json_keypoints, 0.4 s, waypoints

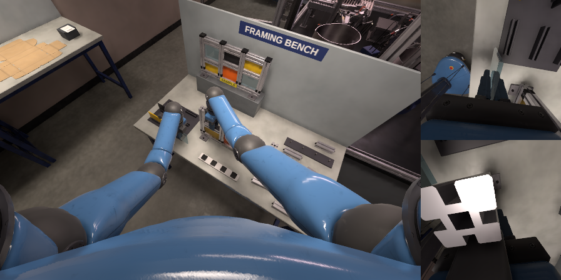R 636 -25 139, -1 -1 -100, 83 -56 0, 29. L 602 166 98, 3 4 -100, 83 -56 0, 9. Base. Camera 98 0 909, 50 0 -86, -1 -100 0
{"right": {"points": [637.2, -24.3, 258.8, 616.1, -11.4, 138.9, 656.7, -39.0, 138.8]}, "left": {"points": [597.5, 160.5, 217.6, 613.4, 157.9, 97.8, 589.7, 174.0, 97.7]}, "base": [0.0, 0.0, 0.000]}

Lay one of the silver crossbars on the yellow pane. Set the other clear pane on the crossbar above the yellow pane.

{"right": {"points": [635.3, -24.3, 242.0, 608.6, -6.9, 121.8, 662.5, -43.5, 122.2]}, "left": {"points": [597.3, 160.5, 217.9, 609.8, 160.1, 98.1, 592.9, 171.6, 98.0]}, "base": [-0.1, -0.1, 0.000]}
